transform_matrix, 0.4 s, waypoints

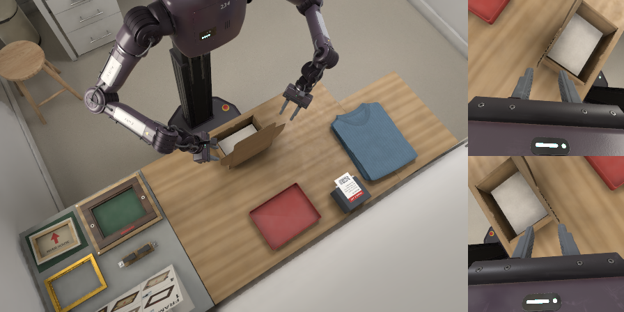R 412 -173 214, 20 51 -84, 87 -49 -9, 38. L 419 174 216, 19 -51 -84, -87 -48 9, 40. Base. Camera 853 -415 1479, -29 22 -93, 53 85 4
right matrix: 0.453 0.869 0.196 0.412 0.713 -0.486 0.505 -0.173 0.535 -0.089 -0.840 0.214; gripper: 0.038
left matrix: 0.447 -0.875 0.187 0.419 -0.716 -0.475 -0.511 0.174 0.536 0.094 -0.839 0.216; gripper: 0.040
base: 0.000 0.000 0.000

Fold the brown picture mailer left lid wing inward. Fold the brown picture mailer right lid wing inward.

right matrix: 0.038 0.999 0.012 0.440 0.830 -0.038 0.556 -0.175 0.556 -0.011 -0.831 0.221
left matrix: 0.039 -0.999 0.007 0.441 -0.830 -0.036 -0.557 0.165 0.557 0.016 -0.830 0.220; gripper: 0.037
